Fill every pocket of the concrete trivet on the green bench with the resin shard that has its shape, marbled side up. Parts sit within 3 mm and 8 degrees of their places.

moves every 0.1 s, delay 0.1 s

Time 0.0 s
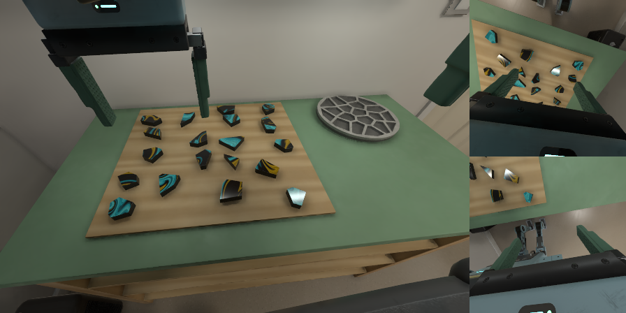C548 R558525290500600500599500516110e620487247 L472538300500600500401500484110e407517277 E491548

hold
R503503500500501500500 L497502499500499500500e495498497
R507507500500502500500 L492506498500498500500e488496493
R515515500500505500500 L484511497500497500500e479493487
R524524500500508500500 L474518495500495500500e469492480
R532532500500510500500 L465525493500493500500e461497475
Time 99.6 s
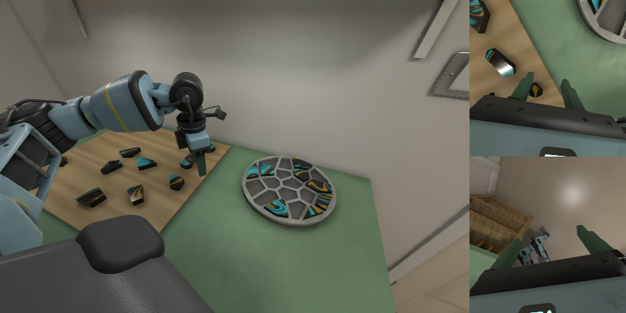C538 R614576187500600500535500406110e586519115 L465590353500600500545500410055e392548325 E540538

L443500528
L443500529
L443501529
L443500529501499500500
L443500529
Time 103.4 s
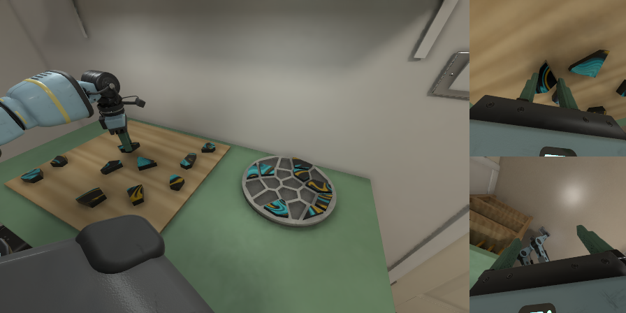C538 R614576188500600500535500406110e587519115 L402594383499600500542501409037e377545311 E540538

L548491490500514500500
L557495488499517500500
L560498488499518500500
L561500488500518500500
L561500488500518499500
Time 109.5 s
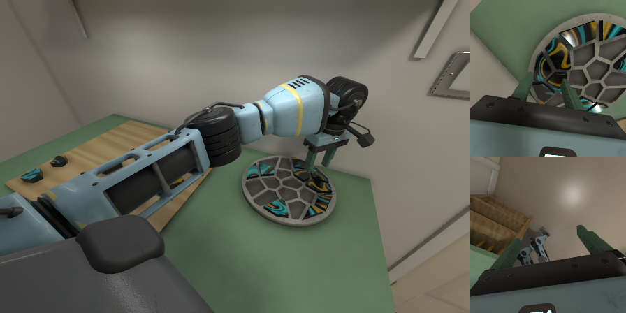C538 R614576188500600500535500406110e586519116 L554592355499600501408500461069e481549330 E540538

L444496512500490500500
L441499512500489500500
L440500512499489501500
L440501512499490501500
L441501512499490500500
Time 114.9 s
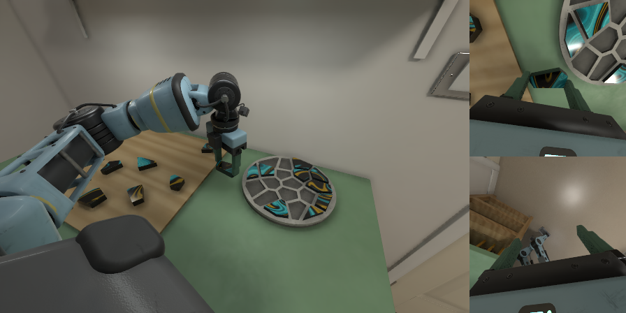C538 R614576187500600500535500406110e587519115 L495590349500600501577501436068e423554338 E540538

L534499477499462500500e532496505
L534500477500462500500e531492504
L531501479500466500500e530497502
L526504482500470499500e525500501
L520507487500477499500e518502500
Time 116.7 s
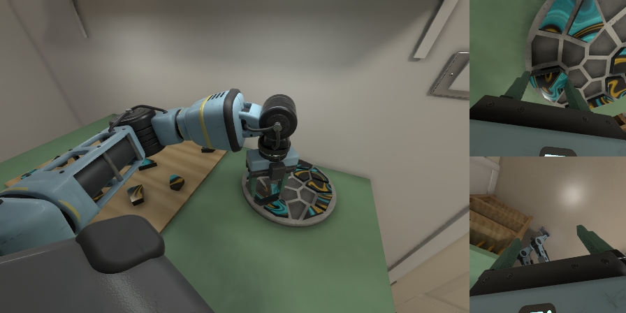C538 R614576188500600500535500406110e587519115 L519597333500600501598500522068e443556340 E540538

L500507500
L501507500
L501507500
hold
hold
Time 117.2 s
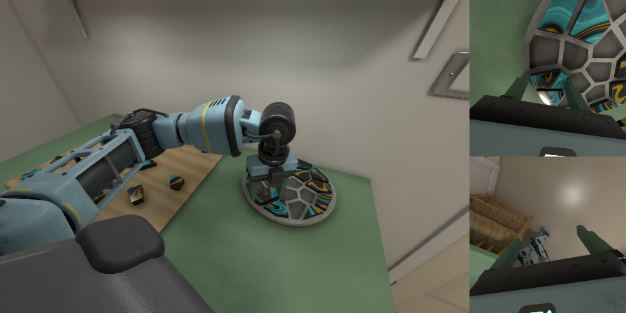C538 R614576188500600500535500406110e587519115 L519601333500600501598500522068e443558340 E540538

L499500500
hold
L500500500
hold
L500500500500500500514
L500500500500500500507
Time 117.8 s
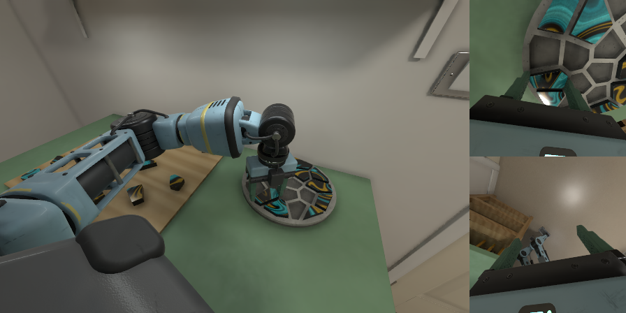C538 R614576187500600500535500406110e586519115 L519601333500600501598500522068e443558340 E540538

hold
hold
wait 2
L500494500
L499488500
L496484500500501500500
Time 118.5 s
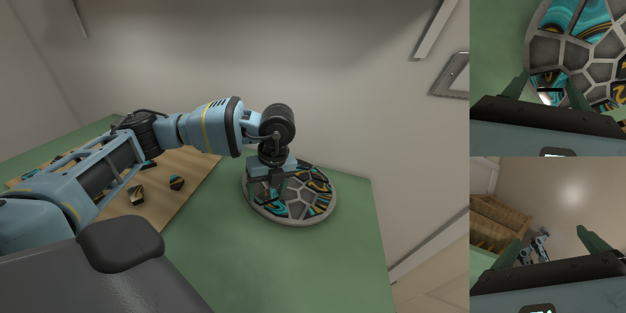C538 R614576187500600500535500406110e587519115 L519599333500600501598500522075e443557340 E540538

L490482501500503500488
L477483503500507500500
L463487505500511500500
L449492507500515500500
L440496507500519500500
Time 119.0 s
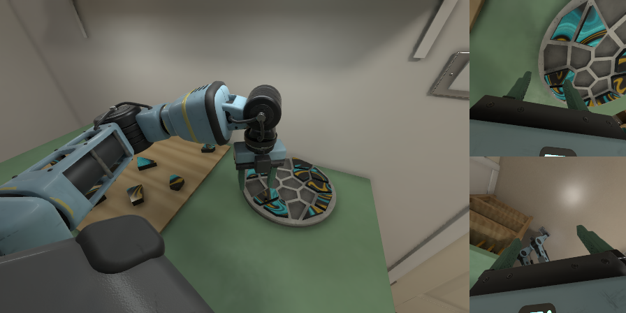C538 R614576188500600500535500406110e586519115 L506591334501600501600499508063e427553339 E540538

L437498507500520500500
L437500508500519501500
L437500508499519501500
L438500508499520501500
L437500508500520500500
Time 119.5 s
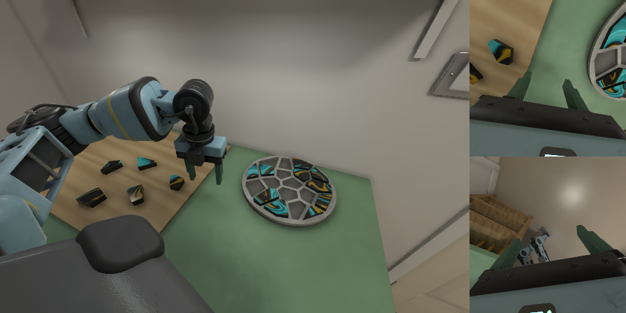C538 R614576187500600500535500406110e586519115 L471590338500600501596500471063e393550325 E540538

L437500508500520500500
L437500508500520500500
L437500508500520500500e460489452
L436500508500520501500
L437500508500520500500
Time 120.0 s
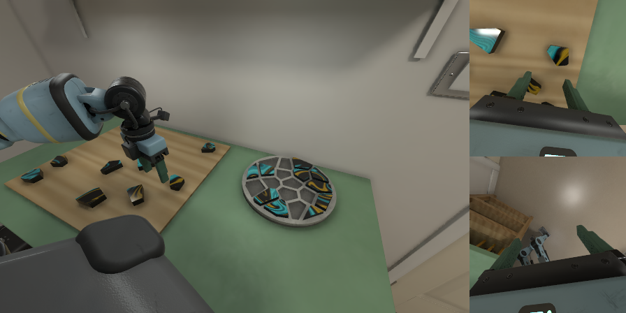C538 R614576187500600500535500406110e586519115 L435590342501600501578500437063e368543299 E540538

L437501508500520500500
L437500508500520501500e484496463
L437500508500520501500e488499468
L437500509500520500500e491498472
L437500509501520500500e494498478
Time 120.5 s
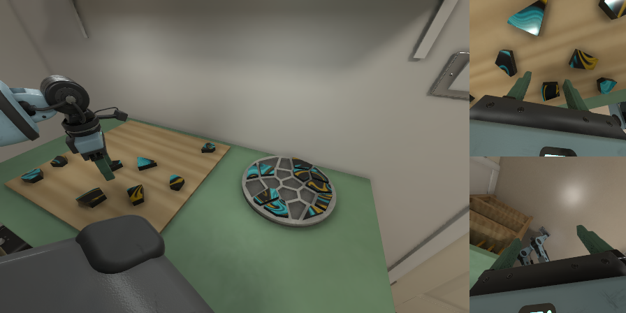C538 R614576188500600500535500406110e586519115 L400590346500600500549500413063e360540279 E540538

L437500508501520501500e496500484
L437500508500520501500e497501488
L438500509500520501500e499501495
L437500509501520501500
L438501509501520501500
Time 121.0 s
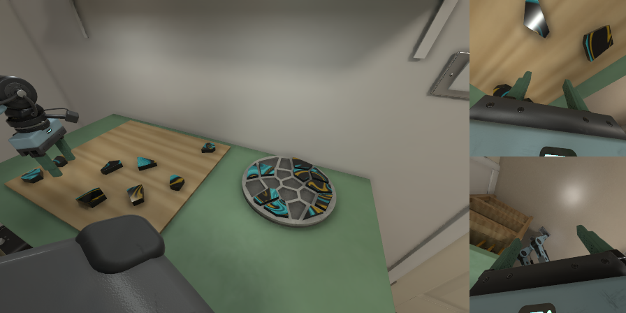C538 R614576187500600500535500406110e586519115 L364590350500600500514500401063e359540274 E540538

L443502508500518500500
L452505507500515501500e503504513
L464509506500512501500e503506512
L476513505500508501500e503506509
L487514504501505501500
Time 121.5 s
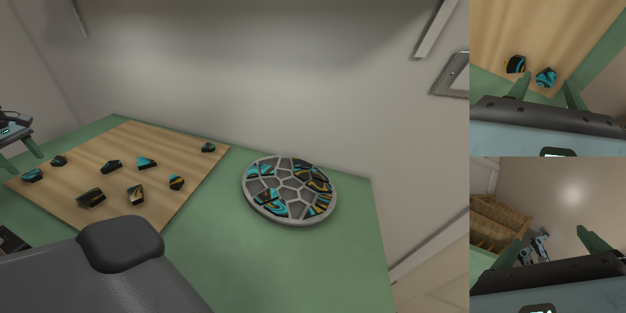C538 R614575187500600500535500406110e586519115 L338593352500600500485500401063e360542280 E540538

L494512502
L498508501
hold
L501501501
hold
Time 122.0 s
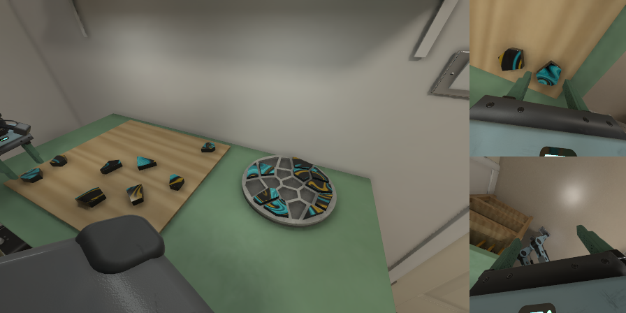C538 R614575187500600500535500406110e586519115 L335598353499600500482500402063e360542280 E540538

hold
hold
L500503500
L500507500
L500508500
L500507500
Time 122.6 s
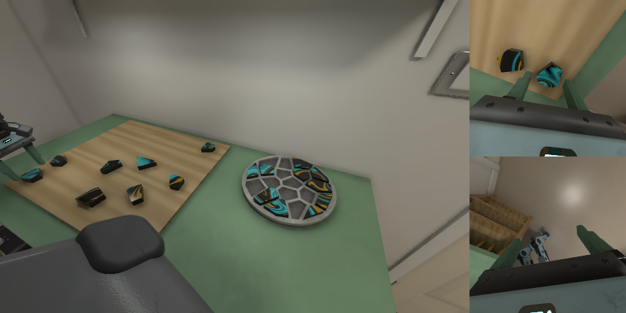C538 R614575187500600500535500406110e586519115 L335600353499600500482500402063e360543280 E540538

L500505500500501500500
hold
L500501500
L500500500500500500475
L500500500
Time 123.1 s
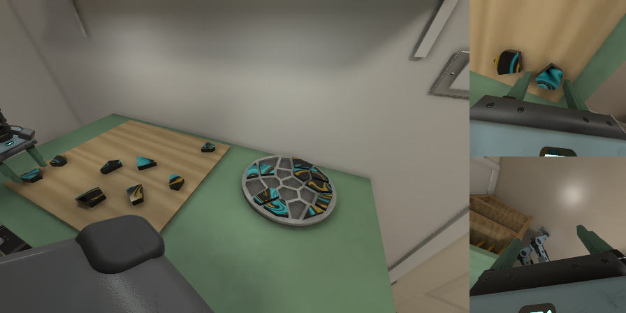C538 R614575187500600500535500406110e586519115 L335601353499600500481500402062e360543280 E540538

hold
hold
hold
hold
L500494500
L501488500
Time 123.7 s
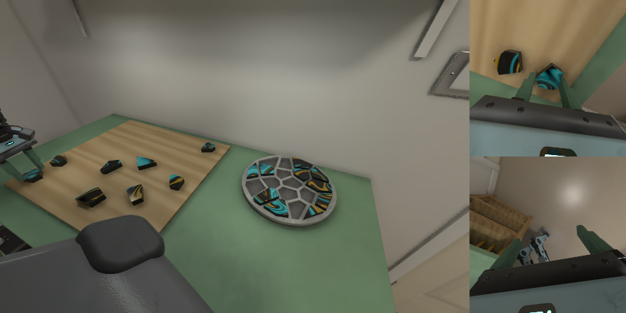C538 R614575187500600500535500406110e586519115 L335600353499600500481500402047e360543280 E540538

L504483499500499500500
L510480499
L523482498500499500500e498496492
L538486496499498500500e497499489
L551491495499496500500e497500489
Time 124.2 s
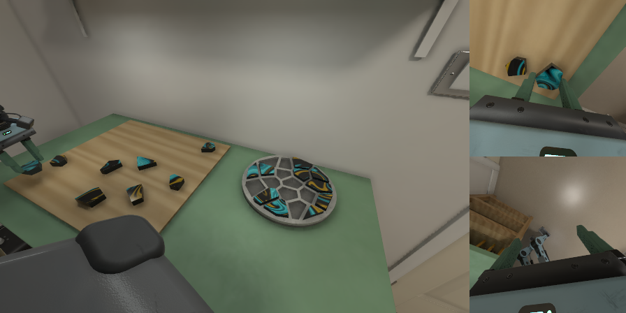C538 R614575187500600500535500406110e586519115 L345591352499600500484500401047e359541277 E540538

L560495494500496499500
L563498493500496499500
L565499493500496499500e501499503
L565500494499496499500e502502509
L565500494499496499500e503501513
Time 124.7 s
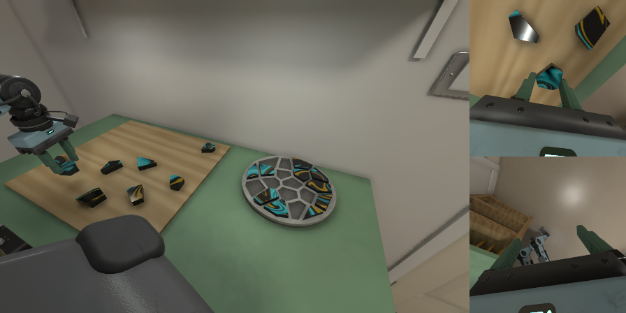C538 R614576188500600500535500406110e587519116 L379590350499600500492500400047e359540276 E540538

L565500494500496499500e505500518
L565501494500495499500e507504524
L565500494500495499500e510505530
L564500494499496500500e514504536
L564500494499496500500e518505540
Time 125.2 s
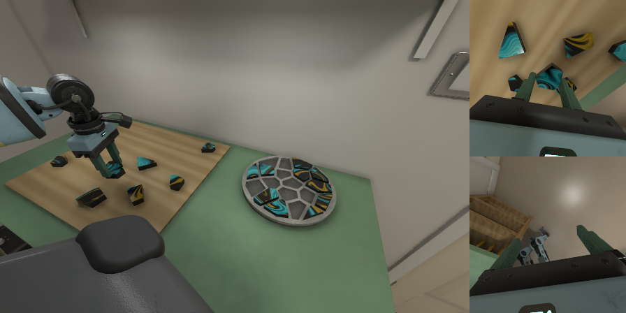C538 R614576188500600500535500406110e587519115 L415590347499600500500500400047e364542291 E540538

L565500494500496499500e522508542
L564500493500496499500
L563500494500496500500
L563500494500496500500
L563500494500496500500
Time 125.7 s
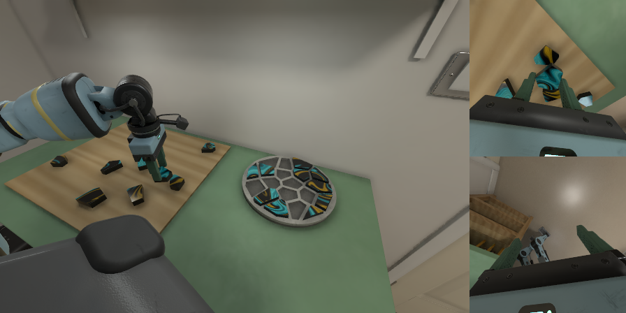C538 R614576187500600500535500406110e587519115 L451590344499600500508501400047e381546316 E540538

L564500494500496500500
L564500494500495500500
L564500494500495499500e557506531
L563499494501496499500e558503525
L563499494501496500500e560503520
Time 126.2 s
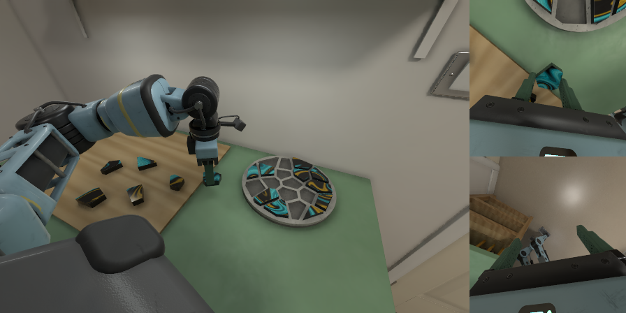C538 R614576188500600500535500406110e587519115 L487590341499600501517501401047e412551335 E540538

L564500494500496500500
L564500495501496500500
L563500494501496499500
L557501495500497499500
L548503496500497499500
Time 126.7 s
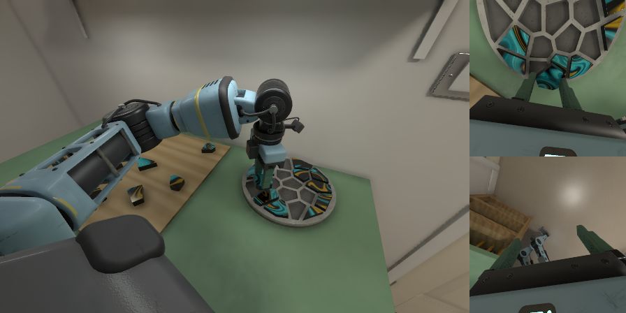C538 R614576188500600500535500406110e587519116 L521591338499600500524500403047e447553340 E540538

L536507497501497499500
L525510498
L514511500
L506510500
L502506500
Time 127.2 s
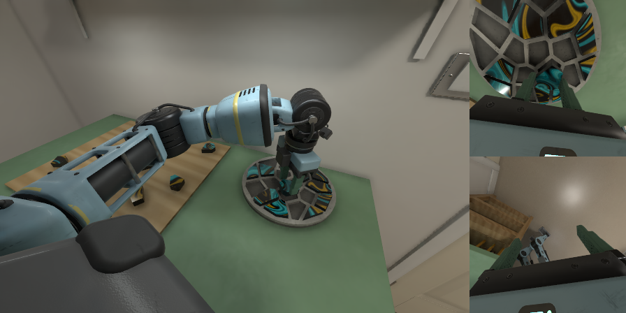C538 R614576188500600500535500406110e587519116 L534596337500600501526501404047e459555338 E540538

L500503500
hold
hold
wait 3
L500503501500499500500
L500506501
